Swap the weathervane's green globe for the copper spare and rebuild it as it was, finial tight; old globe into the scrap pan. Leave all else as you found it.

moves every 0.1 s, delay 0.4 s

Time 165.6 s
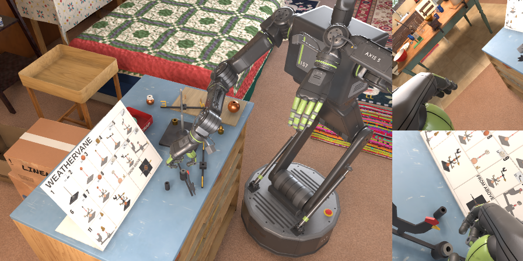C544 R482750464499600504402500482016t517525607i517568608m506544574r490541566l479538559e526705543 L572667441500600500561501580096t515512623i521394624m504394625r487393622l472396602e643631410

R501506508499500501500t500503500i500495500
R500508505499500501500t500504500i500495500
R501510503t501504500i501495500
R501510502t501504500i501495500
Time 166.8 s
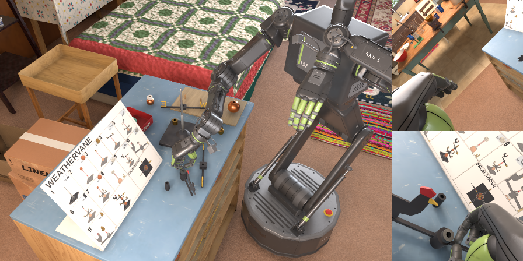C544 R483758469496600499402496482000t518536606i520552608m506544574r490541566l479538559e527710549 L572667441500600500561501580096t515512623i521394624m504394625r487393622l472396602e643631410

Rt500502498i500497498m500500499l500501500
R500498501t500502498m500500497r500500498l500501498
R500498500r500500497l501501498
R500498499m500500497l501500497
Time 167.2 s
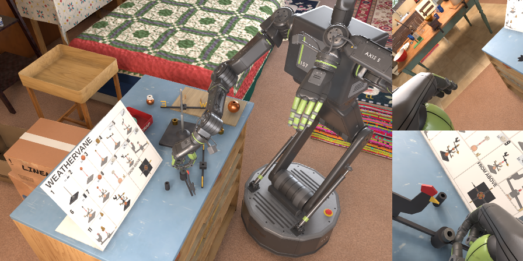C544 R483758469496600499402496482000t517540607i519552609m506544574r490541566l479538559e527710550 L572667441500600499561501580096t515512623i521394624m504394625r487393622l472396602e643631410

R500498499m500500497r500500497l500501498
R500498499m500500497
Rl500501499
Rt501502499
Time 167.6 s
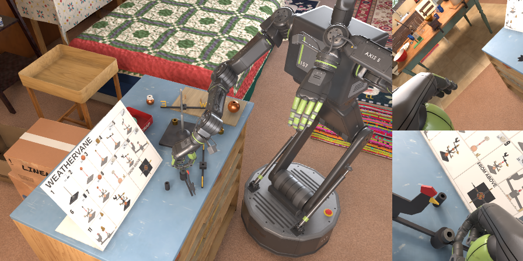C544 R483758469496600499402496482000t517540606i519551608m507544571r490541563l479539557e527710549 L572667441500600499561501580096t515512623i521394624m504394625r487393622l472396602e643631410

hold
Rr499501499
Rt500501499
Ri501498499
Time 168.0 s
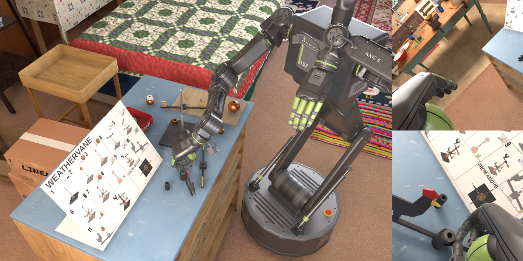C544 R482758468496600499402496482000t518540606i519551608m507544568r490541561l479541555e527710549 L572667441500600500561501580096t515512623i521394624m504394625r487393622l472396602e643631410

R501495504
R501490506
R501481508
R501474507
R501473506
R501478505e493491503
R501488504
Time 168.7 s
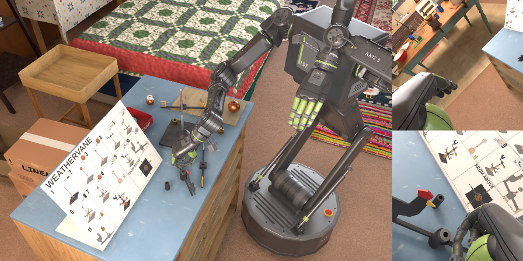C544 R483754470496600499402496482000t517539606i520551608m507544568r490541561l479541555e526709551 L572667441500600500561501580096t515512623i521394624m504394625r487393622l472396602e643631410

hold
R500499501
hold
hold
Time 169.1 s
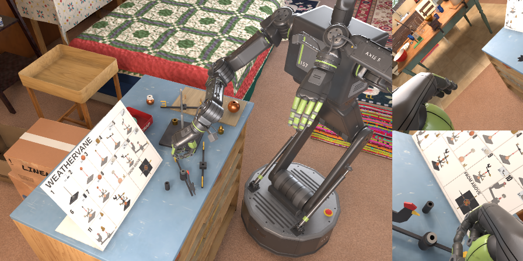C544 R483745472496600499402496482000t517539606i520551608m507544568r490542561l479541555e524707552 L572667441500600499561501580096t515512623i521394624m504394625r487393622l472396602e643631410

Rt500498503i498504505
Rt500485513i496521516m500500502r500500501
Rt498466519i495542518m500500504r500500502l500499501
Rt499456514i497546510m500500502r500498503l501499503
Rt498464505m500500504r500498504l501498503
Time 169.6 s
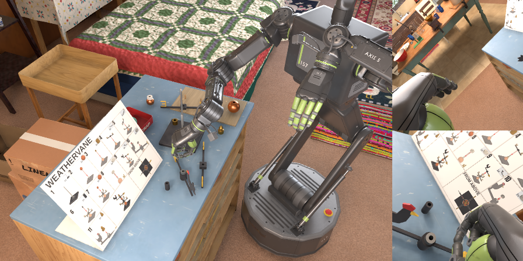C544 R483745472496600499402496482000t517539606i520551608m507544568r490542561l479541555e523706552 L572667441500600500561501580096t515512623i521394624m504394625r487393622l472396602e643630410

Ri500514497r500499503l501499503
Rt499491498i500507498l500500502
Ri500504499r500501501
hold
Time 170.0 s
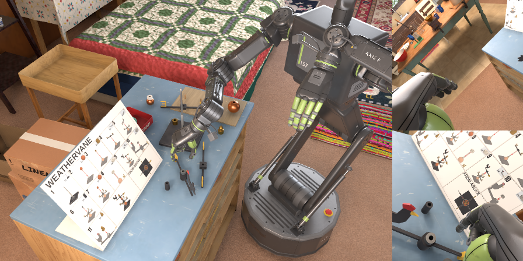C544 R483745472496600499402496482053t516502626i515596626m507544571r490540563l479540557e523706552 L572667441500600499561501580096t515512623i521394624m504394625r487393622l472396602e643630410

hold
R503499506499497500500t500505501i500494502
R506499511498493500500t500509502i500489502
R509499518497488499500t500509501
R513499523497483499500t500506500i500495500
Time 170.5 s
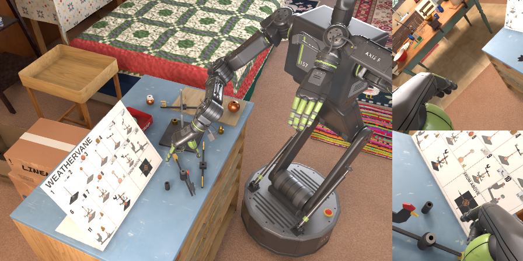C544 R483745472496600499402496482072t515488623i515606624m507544574r490540566l479539560e523706552 L572667441500600499561501580096t515512623i521394624m504394625r487393622l472396602e643630410

R515499528496480498500t500504500i500499500
R517500530496478498500t500508501i500494501m500500497r500500497l500500497
R518499531496476497500t499500500i500501500m499500500r500500501l501500500
R519499531496476497500t500499500i500501500m500500501r500500501
